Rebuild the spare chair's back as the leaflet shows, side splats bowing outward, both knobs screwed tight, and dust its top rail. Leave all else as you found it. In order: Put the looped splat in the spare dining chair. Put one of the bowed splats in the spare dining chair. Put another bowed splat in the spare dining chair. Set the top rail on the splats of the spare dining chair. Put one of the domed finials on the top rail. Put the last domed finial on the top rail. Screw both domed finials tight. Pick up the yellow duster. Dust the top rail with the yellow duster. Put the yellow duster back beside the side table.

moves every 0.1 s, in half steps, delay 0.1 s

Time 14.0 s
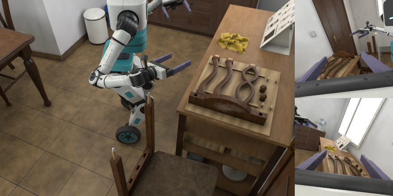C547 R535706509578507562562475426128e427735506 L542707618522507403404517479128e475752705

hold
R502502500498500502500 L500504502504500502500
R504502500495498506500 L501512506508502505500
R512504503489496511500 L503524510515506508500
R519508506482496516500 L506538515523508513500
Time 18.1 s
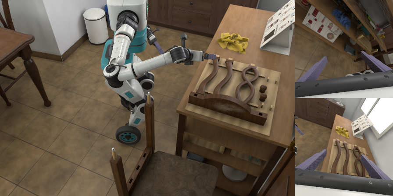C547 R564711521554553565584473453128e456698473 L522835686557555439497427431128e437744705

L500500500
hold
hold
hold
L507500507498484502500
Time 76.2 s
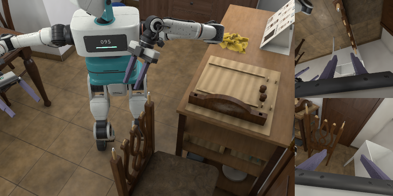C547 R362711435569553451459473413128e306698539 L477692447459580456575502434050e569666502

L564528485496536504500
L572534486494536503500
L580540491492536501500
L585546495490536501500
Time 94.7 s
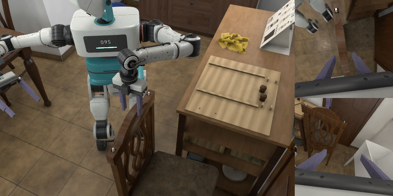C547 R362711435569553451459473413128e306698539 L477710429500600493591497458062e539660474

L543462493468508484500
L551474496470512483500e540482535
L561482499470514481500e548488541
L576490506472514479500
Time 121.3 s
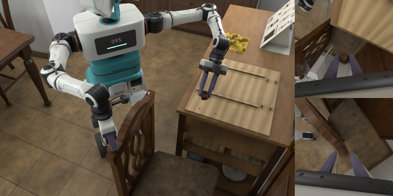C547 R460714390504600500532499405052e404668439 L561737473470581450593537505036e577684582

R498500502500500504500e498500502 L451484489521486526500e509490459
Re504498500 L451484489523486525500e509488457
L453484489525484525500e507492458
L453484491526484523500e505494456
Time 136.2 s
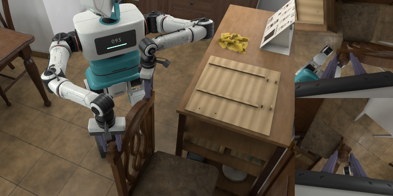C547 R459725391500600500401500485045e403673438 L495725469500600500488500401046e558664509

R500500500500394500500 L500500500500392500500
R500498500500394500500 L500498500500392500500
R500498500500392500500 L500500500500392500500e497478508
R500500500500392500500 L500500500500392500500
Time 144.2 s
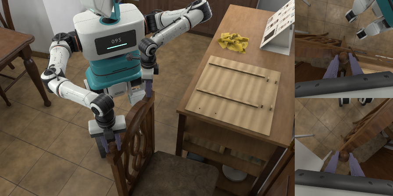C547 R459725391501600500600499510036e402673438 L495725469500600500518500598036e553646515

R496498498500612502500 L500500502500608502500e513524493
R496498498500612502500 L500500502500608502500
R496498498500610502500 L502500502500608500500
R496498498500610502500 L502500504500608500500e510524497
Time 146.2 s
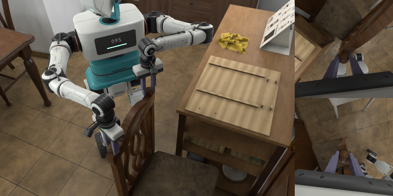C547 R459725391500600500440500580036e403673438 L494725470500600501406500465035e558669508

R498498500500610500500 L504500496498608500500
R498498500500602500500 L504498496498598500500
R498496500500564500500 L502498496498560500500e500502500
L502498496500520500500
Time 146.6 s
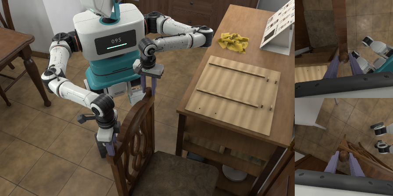C547 R459725391500600500518500598036e403674438 L495725469500600500410500543035e558673507

hold
hold
R498496500500504500510 L502498496498502500510
R498496500500498500500 L502498496498498500500
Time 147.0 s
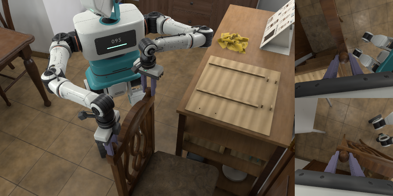C547 R459725391500600500527500596036e402674438 L495725469500600501414500552035e558673507

R498496500500458500500 L502498496500456500500
R498496500500414500500 L500500498500412500500
R498498500500394500500 L498500500500396500500e500482504
R500502500500392500500 L500500502500394500500
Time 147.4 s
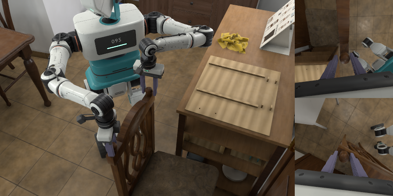C547 R458725391500600500496500600046e402673438 L495725469500600500402500521045e558672507

R502502500498392500500 L500500500500392500500
R502500500498392500500 L500500500500392500500
R500500500500392500500 L500500500500392500500e499480506
R500500500500392500500 L500500500500392500500
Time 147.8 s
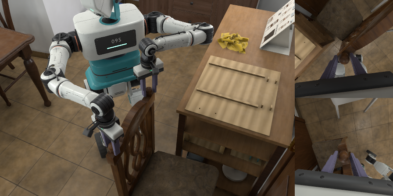C547 R459725391500600500423500564046e402673438 L495725469500600500418500442045e559669508

R500500500500392500500 L500500500500392500500
R500500498500392500500 L500500500500392500500e499480506
R500500500500392500500 L500500500500392500500
R500500500500394500500 L500498500500392500500
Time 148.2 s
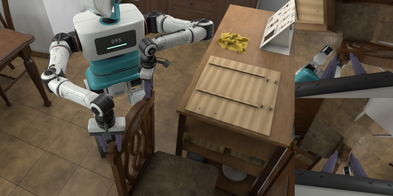C547 R459725391500600500401500485046e403673438 L495725469500600500488500401045e558664509

R500500500500394500500 L500500500502394500500e497480506
R500500500500392500500 L500500500500394500500
R500500500500392500500 L500500500500392500500
R500500500500392500500 L500500500500392500500e499480508
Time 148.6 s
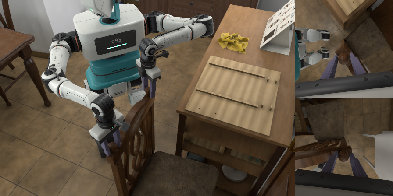C547 R459725391500600500453500412046e403673438 L495725469500600500573500432045e558659511

R500500500500392500500 L500500500500392502500
R498500500500392500500 L500498500500392500500e495476508
R500500500500392500500 L500498500502392500500
R500500500500392500500 L498500500500394500500
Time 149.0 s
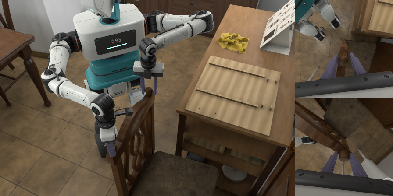C547 R459725391500600500524500403046e402673438 L495725469500600500600500498045e557655512

R500500500500394500500 L500500500500394500500e493474509
R500498500500394500500 L500500500500392500500
R500498500500392500500 L500500500500392502500
R500500500500392500500 L500500500500392502500e493474511
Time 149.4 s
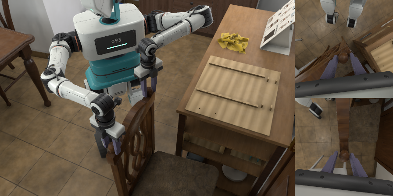C547 R458725391500600500588500452046e402673438 L495725469500600500569500573045e555650513

R500500500500392500500 L500500500500392500500
R500500500500398500478 L498500500500400500479
R500500500500436500500 L500500500500436500500
R502500500500482500500 L502500500500482500500
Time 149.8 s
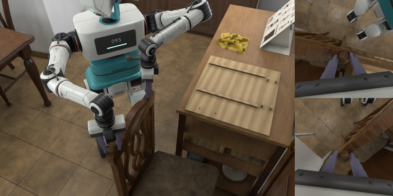C547 R458725391500600500595500531046e402673438 L495725469500600500495500600045e553645515

R502500500500536500500 L500500500500536500500
R500500500500578500500 L500500500500578500500e509516495
R496500498500596502500 L500500500500596500500
R496500498500600502500 L500500500500600500500
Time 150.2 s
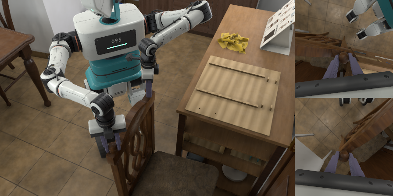C547 R459725391501600500599499512035e402673438 L495725469500600500515500599036e554646515

R496500498500600500500 L500500502500600500500e511522495
R496500498500600500500 L500498502500598500500
R496500498500602500500 L500498502500598500500
R496500498500602500500 L502498504500600500500e508520497
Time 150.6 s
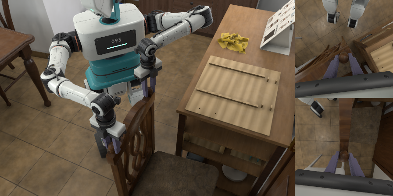C547 R459725391500600500580499440035e402673438 L495725469500600500579500561036e555651513

R496500498500600500500 L502498504500600500500
R496500500502600500500 L502498504500598500500
R494500499502602500500 L504498504500598500500e508518499
R494500499500602500500 L504498504500600500500
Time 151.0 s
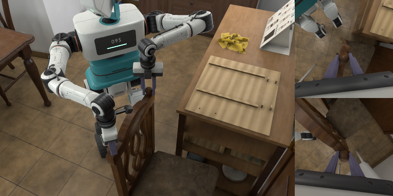C547 R459725391500600500516500401035e402673438 L494725468500600500599500489036e557657511

R494500499502600500500 L506498505502600500500
R496500500502600500500 L506498505502598500500e504516496
R496500500502600500500 L508498503500598498500
R496500500502600500500 L508498503500598498500
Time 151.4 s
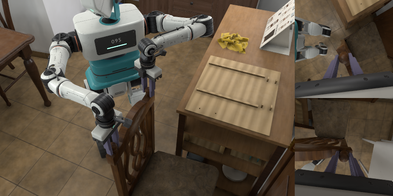C547 R459725391500600499443500418035e402673438 L494725469499600500564500423036e558660510

R496500502502602500500 L508498503500598498500
R496500502502602500500 L508498501500598498500e502512498
R496500502502602500500 L508498501500598498500e502512498
R496500500500602500500 L508498499500598498500e502510498
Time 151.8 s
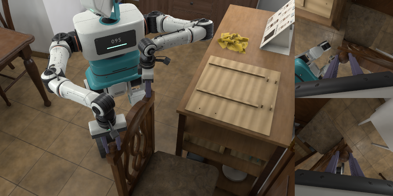C547 R459725390500600499402500479035e403673438 L494725469499600500493500400036e558665509

R496500498500604500500 L508498499498598498500
R496500498500606500500 L508498499498598498500
R496500498500606500500 L508498497498600500500
R496500500500598502500 L504498498500596500500
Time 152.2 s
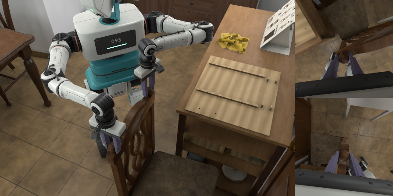C547 R459725391501600500415501552036e402673438 L494725469500600500427500432036e558668508

R498500500502560500500 L502498502500562498500e498502498
R500500502500522500500
R500500502500508500500
hold
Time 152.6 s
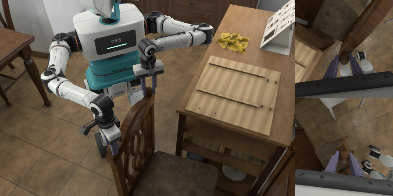C547 R459725390500600500445500584036e402673438 L495725468500600500405500470036e558670507

R500500502500504500516 L504498504500504500516
hold
hold
hold
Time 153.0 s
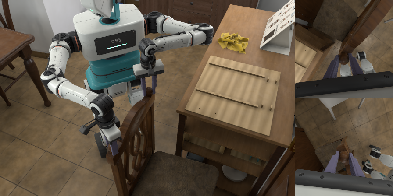C547 R459725390500600500446500584036e402673438 L495725469500600500404500470044e559670508

hold
hold
hold
hold
hold
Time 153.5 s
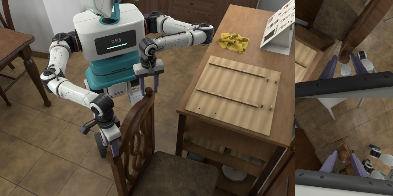C547 R458725391500600500447500585052e402673438 L495725469500600500404500471052e559670508

hold
R502498500
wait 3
R500500500500456500500 L500500500500460500500
R500500500500414500500 L500500500500420500500
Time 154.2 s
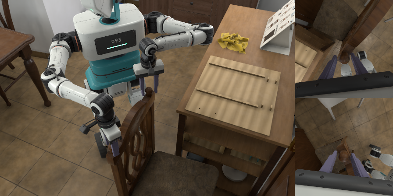C547 R459725391500600500447500585052e402673438 L495725469500600500404500471052e559670508

R500500500500402500500 L500500500500408500500
R500500500500400500500 L500500500500408500500e498480504
R500500500500400500500 L500498500500408500500
R500498500500406500500 L500496500502414500500
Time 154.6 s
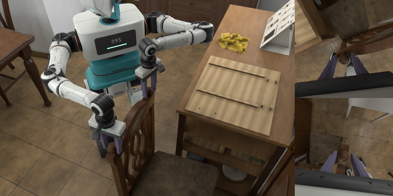C547 R459725391500600500404500530052e402673438 L495725469500600500442500419052e559667508

R500484500500442500500 L500484500500446500500
R500464500 L500466500
R500440498498498500500 L500440500
R500426496494500499500 L504422498496500500500e493458511
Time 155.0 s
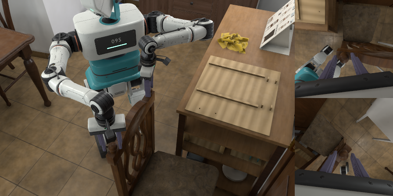C547 R459721391500600500401500485052e403671439 L495721469500600500480500402052e558664509

R495438487482500496500 L521430496484500496500
R490458477473498493500 L537448492473500491500
R484470478467498492500 L549460489467498488500
R478476483463498492500 L557466490465498488500
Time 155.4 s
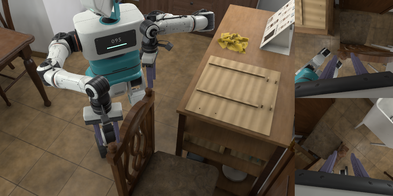C547 R458708388503599488401501484052e399665439 L500706468504599488480489403052e560656515

R467484490463496492500 L571476494465496488500
R456492499465496492500 L583482497465494488500
R438502511464494494500 L596492505469494489500e548524592
R423510524466494494500 L603500511475492489500
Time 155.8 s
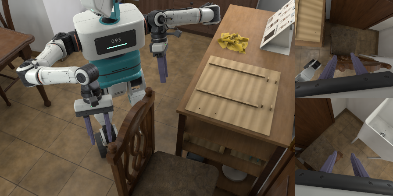C547 R450704385510591460402502481052e378666440 L515701466513592462481464408052e569657530

R416516535472494495500 L607510518481490492500
R413522541478494498500 L604520522487488493500
R419526541484494498500 L604528527491486493500
R429524539488496499500 L599534529494486495500
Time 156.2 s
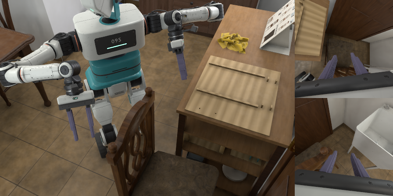C547 R432707392515579440403501477052e351673449 L539703470522583449485451414052e578667552

R451518529492498499500 L597538535498486496500
R472512517 L596540539498486496500
R487506507 L592542544501486494500
L589544550503486494500
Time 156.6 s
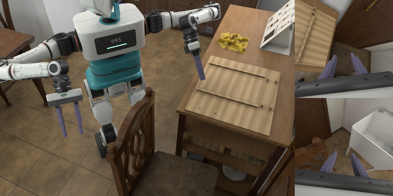C547 R420711398518574435403501475052e337678459 L561711478529581449492449415052e579678573

L585546554503484494500
L580548559505482494500
L575548567505484494500e468522567
Re502504496 L571548572505484492500e466524567
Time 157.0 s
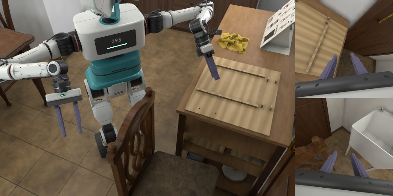C547 R420711399517574435403500475052e337678459 L580721490538581455501451413052e574684591

L568546576507482493500e463520560
L564544577509482493540
L561544583509482493500
L557542587509482495500
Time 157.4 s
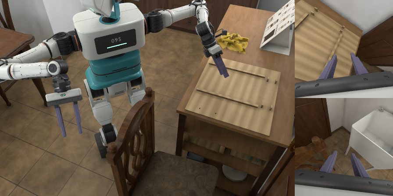C547 R420711399517574435403500475052e337678459 L595732507548580464509455411052e566688605

L554540590511482495500
L554538592513482495500e463502540
L552536594513482495500e464502536
L550532596513482495500e464504532
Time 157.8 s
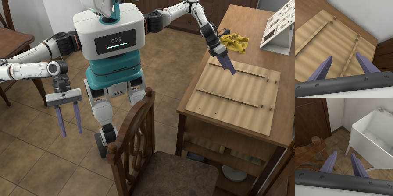C547 R420712399517575436403500475052e337678459 L609742529555581479521462410092e554689618

L546530598513482495500
L543530599513482495500
L543526601512482497500e472494521
L543524601512484499500e476498515
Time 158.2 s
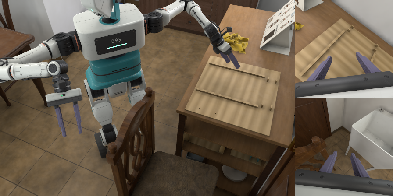C547 R420711399517574435403500475052e337678459 L618748549559580493531469410092e549688622

L541522603514484500500e476496517
L539518605514484498500e481496512
L537516605514482498500e483494512
L535516604514482500500e489496507
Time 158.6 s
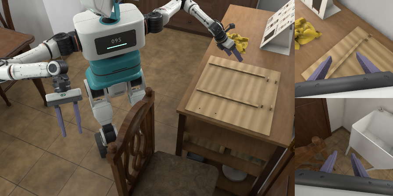C547 R420711399517574435403500475052e337678459 L628753572560580509542478412092e543687626

L533512606514484500500
L530510608514484500500
L529508606512484499500e491496505
L528508608512484499500e491500505
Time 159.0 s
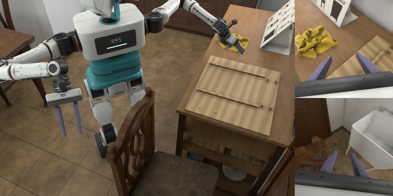C547 R420711399517574435403500475052e337678459 L635756596558578525553487416092e541685627

L526504608512486497500e494498503
L522500609514486498500e500496500
L518500611512486499500e500498500
L514498608512486499500
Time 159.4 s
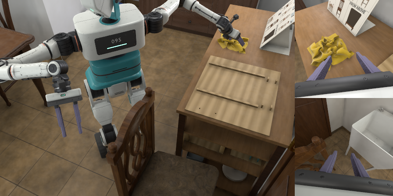C547 R420711399517574435403500475052e337678459 L641757620555574538562494422092e540685628

L509496600510486497500
L509496583508490497500e498506500
L506496559506494499500
L502498534504496498500
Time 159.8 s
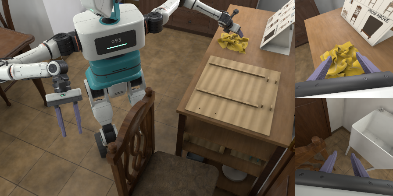C547 R420711399517574435403500475052e337678459 L643757642551571549570499428092e540685628

L500498516
hold
hold
hold
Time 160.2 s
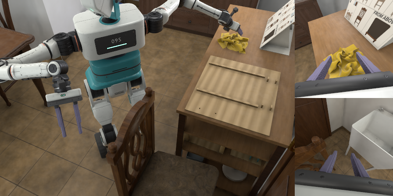C547 R420711399517574436403500475052e337678459 L644756647551570551571500429092e540685628

hold
hold
hold
L500502498
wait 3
L493500489
